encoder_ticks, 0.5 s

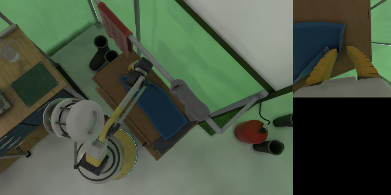R joints -66 30 124 20 89 19, 187 562 923, -31 15 -94, -67 66 33, 32. Torso joints 41. Camera 291 115 2287, 0 20 -98, 100 6 1
1302,2391,3462,2276,3064,2264,32,41

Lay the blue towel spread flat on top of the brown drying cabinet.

1314,2390,3475,2276,3068,2253,0,41
